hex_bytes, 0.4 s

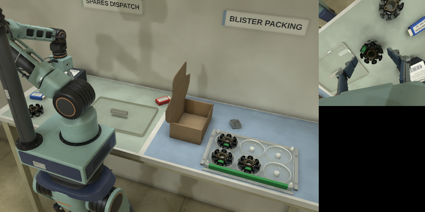R -455 785 1290, 1 100 -1, -81 2 58, 106. Base. Camera 897, 0 56 83, 100 -1 0

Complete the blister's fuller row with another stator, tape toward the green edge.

80180488E8008008003BA800800800
